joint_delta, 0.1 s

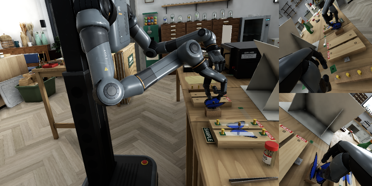R joints 5 23 -34 117 -5 -81 47, 511 -147 87, 0 -1 -100, 99 -12 0, 7, tips 17 29 124, 25 63 125, 6 44 75, -13 40 67. L joints 24 29 -18 95 61 -79 -42, 579 153 94, 1 0 -100, -34 94 0, 7, tips 17 -29 108, 25 -61 110, 6 -44 68, -13 -41 61. Torso joints 664. Base. Camera 323 -887 395, -16 92 -35, 99 13 -8

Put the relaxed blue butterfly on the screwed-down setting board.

R497500499498498505501499t500500500i500500500m500500500r500500500 L500500500500500500500496t500498499i500503499 B500500500
